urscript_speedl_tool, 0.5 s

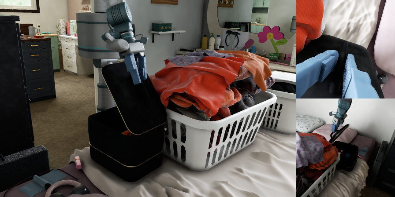R -33 240 927, 29 92 -27, -68 0 -74, 15. Camera 647, 1 32 95, 100 -2 0

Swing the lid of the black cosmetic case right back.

speedl(in_tool([0.041, 0.002, 0.003, -0.01, -0.22, 0.00]), a=5)
rq_move(227)
